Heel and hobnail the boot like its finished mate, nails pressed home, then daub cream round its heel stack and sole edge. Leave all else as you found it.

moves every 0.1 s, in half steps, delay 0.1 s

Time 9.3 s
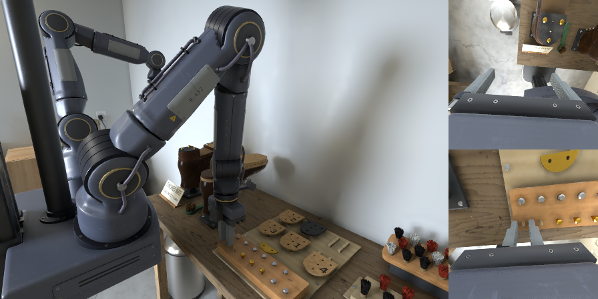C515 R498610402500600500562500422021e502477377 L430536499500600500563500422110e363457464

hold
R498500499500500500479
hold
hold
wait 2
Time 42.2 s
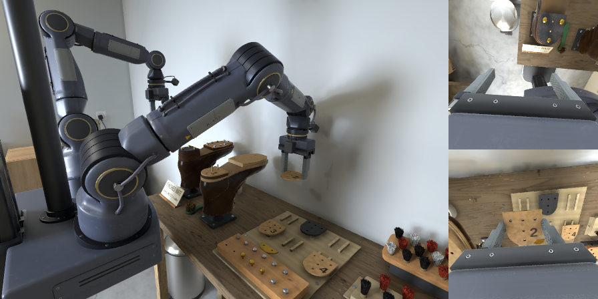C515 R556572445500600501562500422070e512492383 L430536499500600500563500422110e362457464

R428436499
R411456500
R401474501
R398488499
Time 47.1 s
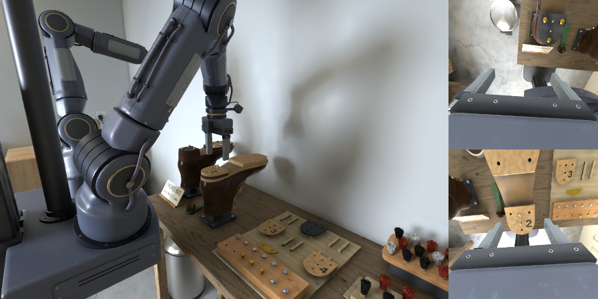C515 R492556445500600500562500422080e489466374 L430536499500600500563500422110e363457464

R582490468
R591520466e526518483
R591536466e535524488
R586544465
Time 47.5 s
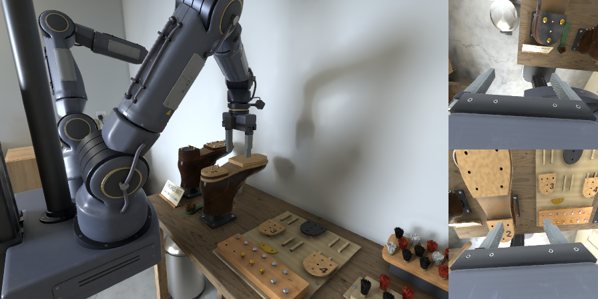C515 R511555438500600500562500422078e491467368 L430536500500600500563500422110e363457464

R582550468
R579558470
R568570473
R553580478
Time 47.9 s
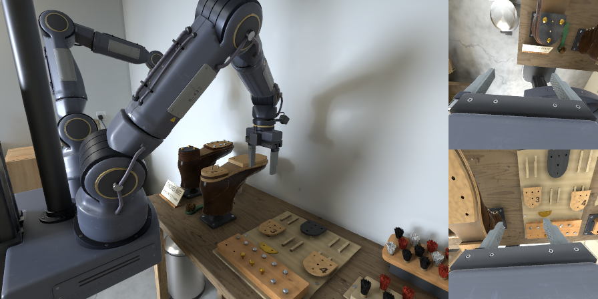C515 R529568431500600500562500422078e499473367 L430536499500600500563500422110e363457464

R540588484
R525594489
R511600493
R504592498e533550522
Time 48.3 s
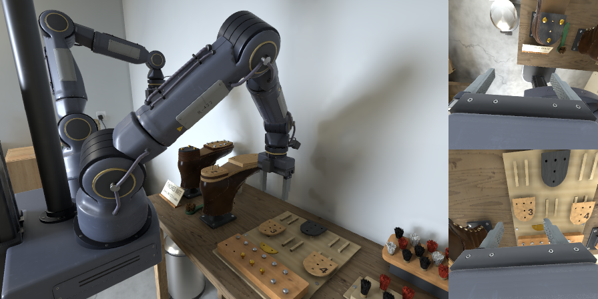C515 R537591428500600500562500422078e509485372 L430536499500600500563500422110e363457464

R499582497e530548520
R498566499
R498544499
R498524499
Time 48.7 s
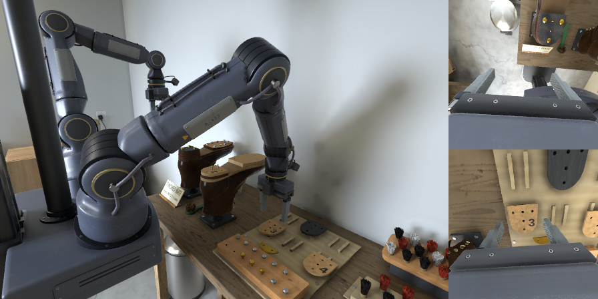C515 R537605428500600500562500422078e514492376 L430535499500600500563500422110e362457464

R498508499
hold
hold
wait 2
R498506499
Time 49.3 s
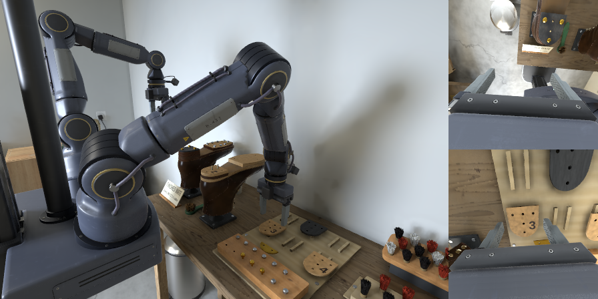C515 R537607428500600500562500422078e515494377 L430536499500600500563500422110e362457464

R498516499
R498524499
R498530499
R499526497
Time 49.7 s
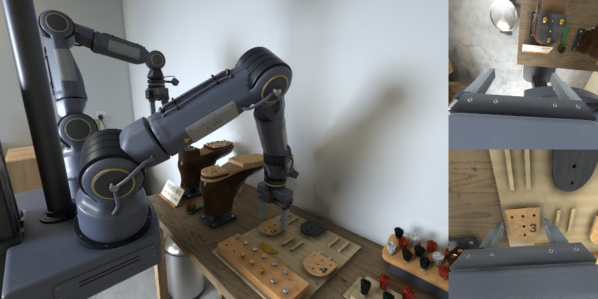C515 R537612428500600500562500422078e516496378 L430536499500600500563500422110e362457464

R499518497
R499508497
R498502499
hold
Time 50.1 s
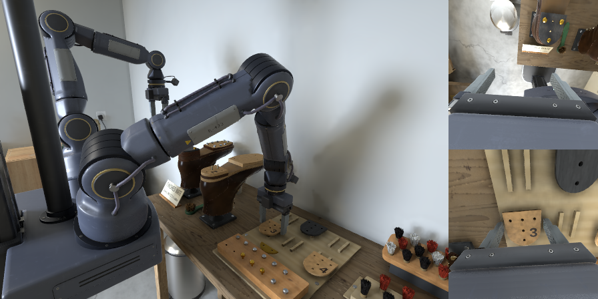C515 R537615428500600500562500422078e517499379 L430536499500600500563500422110e362457464

R498498499500500500460
R498498499500500500460
R500498500500500500460
R500498500500500500460
R498500499500500500490
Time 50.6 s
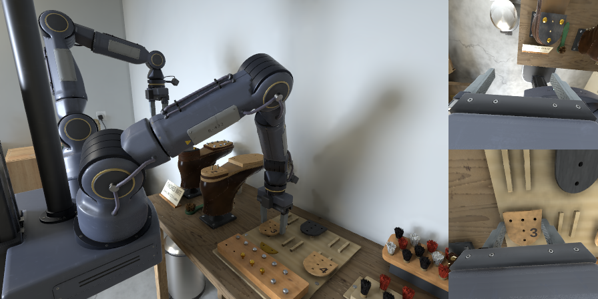C515 R537615428500600500562500422069e517499379 L430536499500600500563500422110e362457464

R498500499500500500490
R498496499500500500490
R498486499
R498470499
R498446499
R498424499
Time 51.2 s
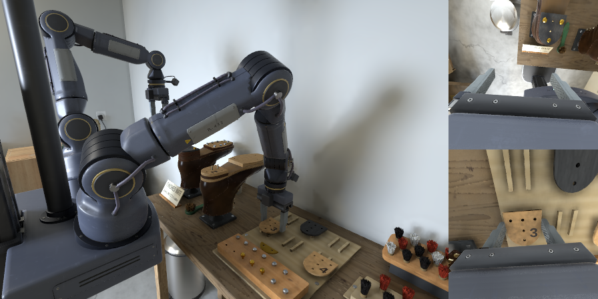C515 R537611428500600500562500422069e515494377 L430536499500600500563500422110e362457464

R498410499
R498400499e473452467
R498394499e471454466
R498396499
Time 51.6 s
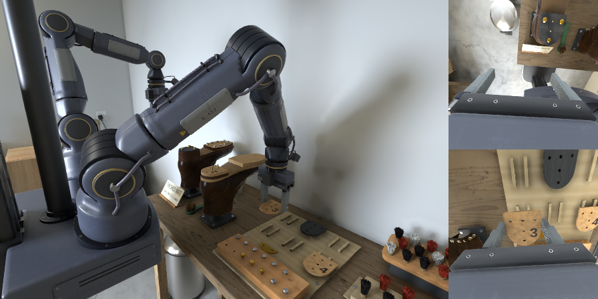C515 R537593428500600500562500422069e510486373 L430535499500600500563500422110e362457464

R492398502
R480398507
R460406513
R441420521
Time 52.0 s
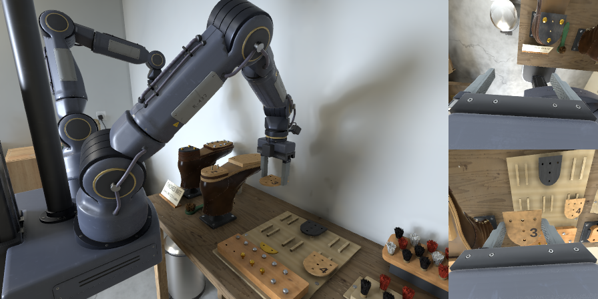C515 R534568429500600500562500422069e500474367 L430536499500600500563500422110e363457464

R422444525
R410466530
R402480535
R400490535e482488515
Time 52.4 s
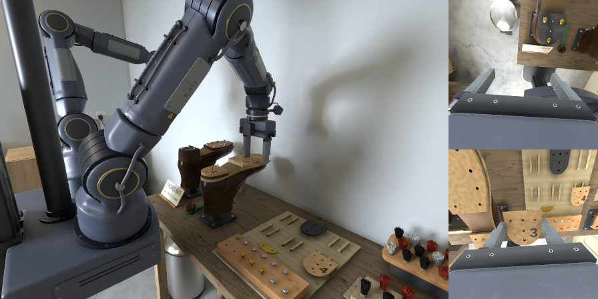C515 R520558435500600500562500422069e494469367 L430536499500600500563500422110e363457464

R401494534e486492520
R406498532e486492524
R420510529e491498530
R438524521
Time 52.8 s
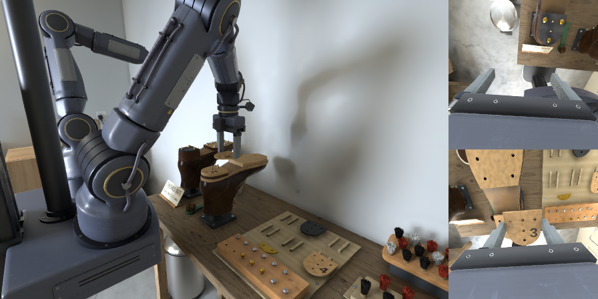C515 R496557443500600500562500422069e489466373 L430535499500600500563500422110e363457464

R463532511
R486530503
R497516498
R499504497
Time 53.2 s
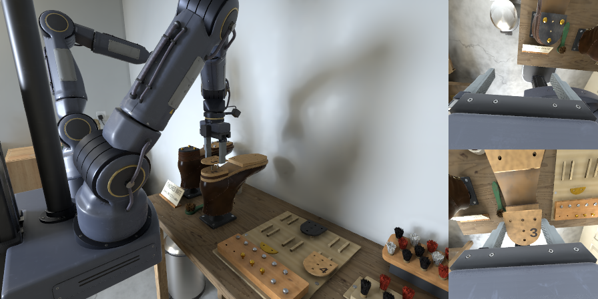C515 R489563446500600500562500422069e490467377 L430536500500600500563500422110e363457464

hold
hold
R499506497
R499514497500498500500
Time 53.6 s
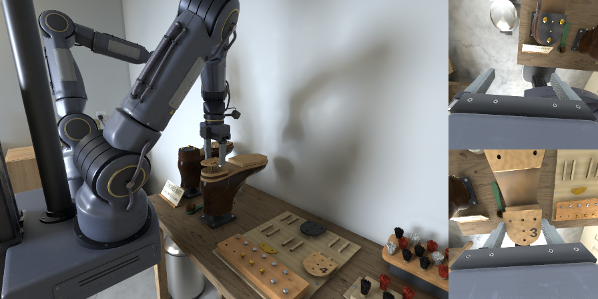C515 R489563446500600500562500422069e490467377 L430536499500600500563500422110e363457464

R499516497
R499516497
R498518499
R498520499
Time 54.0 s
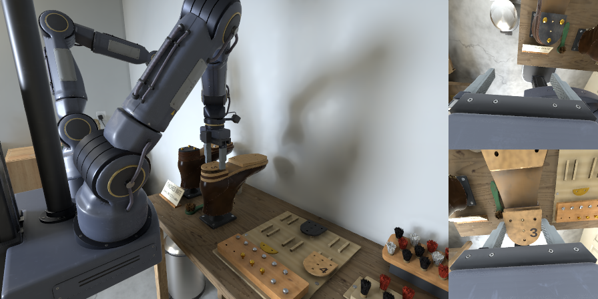C515 R489568446500600500563500422069e491469379 L430536499500600500563500422110e363457464

R499512497
hold
hold
R498500499501500498511
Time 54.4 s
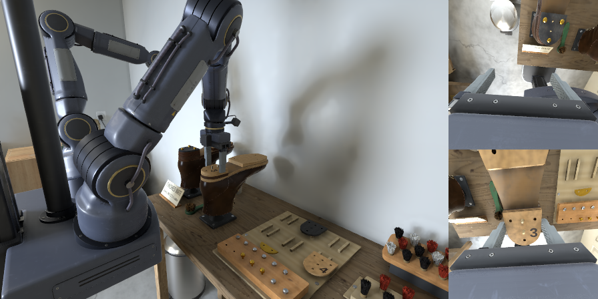C515 R489570446500600500563500422069e492469379 L430536499500600500563500422110e363457464

hold
hold
hold
hold
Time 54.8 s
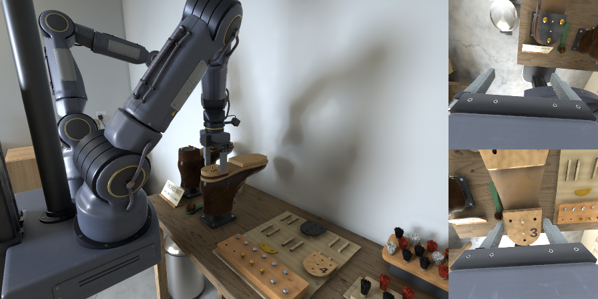C515 R489570446500600500563500422080e492469379 L430536499500600500563500422110e363457464

R499498497
R499490497
R499478497
R501460498
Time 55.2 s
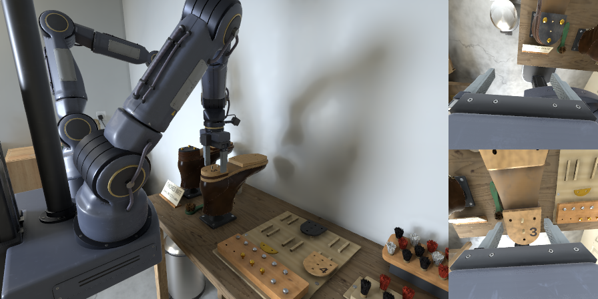C515 R489568446500600500563500422080e491468378 L430536500500600500563500422110e363457464

R502440497
R515432486500500500497
R536436468
R555462451
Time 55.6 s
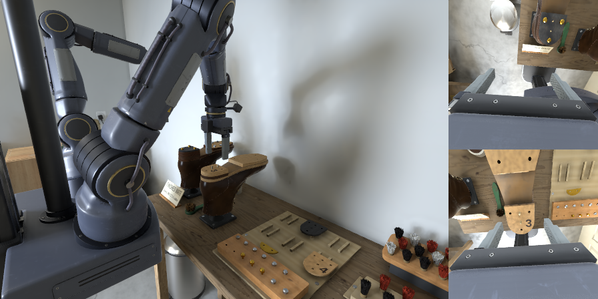C515 R493554443500600500563500422079e487465370 L430536500500600500563500422110e363457464

R564504443
R567536442
R569550443e522514476
R565554446e526518480
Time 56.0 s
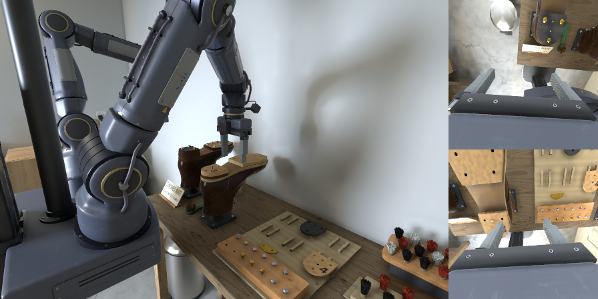C515 R506558432500600500563500422077e488465364 L430536499500600500563500422110e363457464

R563556445e525518485
R562556444
R564556443
R566556444
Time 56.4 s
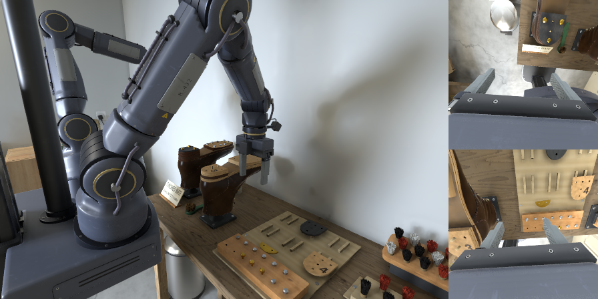C515 R523572418500600500563500422077e495470359 L430536499500600500563500422110e363457464

R565554446
R563554445
R563554445
R563554445500502500500
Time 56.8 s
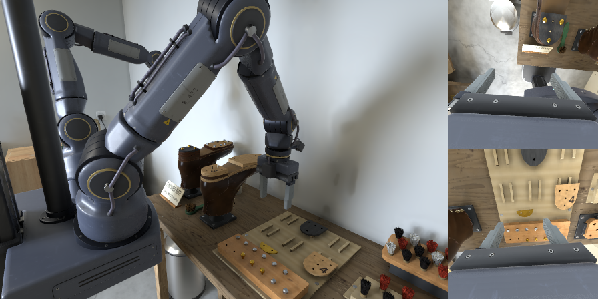C515 R537585406500600500563500422077e502476357 L430536499500600500563500422110e363457464

R564554448
R565556446e539546481
R563556445e538550479
R559550449
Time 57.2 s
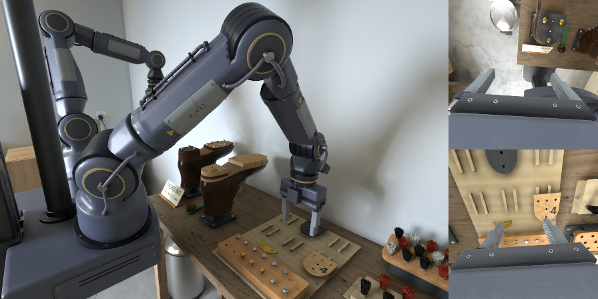C515 R552598394499600500562501422077e511486353 L430535499500600500563500422110e363457464

R552544456
R538536467
R521528480
R508518491
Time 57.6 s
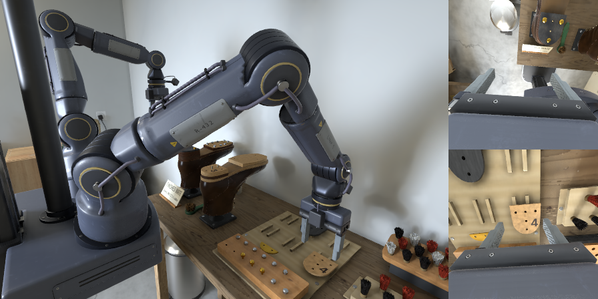C515 R560606387499600500562501422077e515493351 L430535499500600500563500422110e363457464

hold
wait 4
R497498501
hold
hold
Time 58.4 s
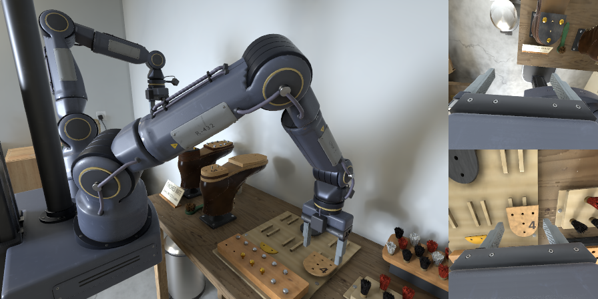C515 R561607387500600500562500422077e516495351 L430535499500600500563500422110e363457464

hold
R498506499
R497514501
R497524501
R498530499
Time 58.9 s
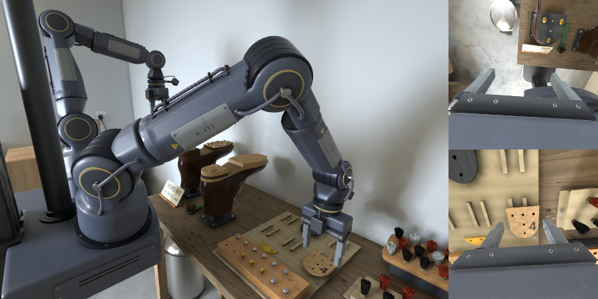C515 R561610387500600500562500422077e517497352 L430535499500600500563500422110e363457464

R498526499
R498518499
R498508499
hold
